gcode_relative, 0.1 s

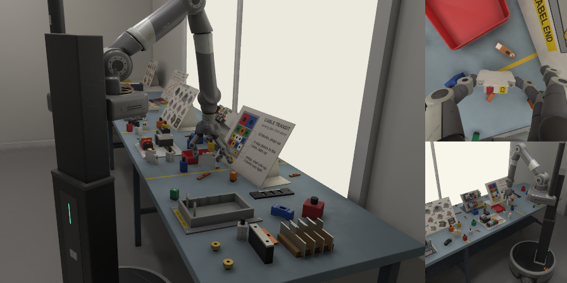R 433 -160 70, 1 0 -100, 51 -86 0, 73, tips 0 -50 175, 30 99 174, 0 47 178, -30 106 171. Base. Camera -770 -1126 608, 75 59 -29, 62 -78 3

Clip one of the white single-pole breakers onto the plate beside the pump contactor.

G91 G1 X2.1 Y6.4 Z23.3 A0.2 B0.0 C0.5 S58.2
M100 (index) 0.0 -1.3 1.0
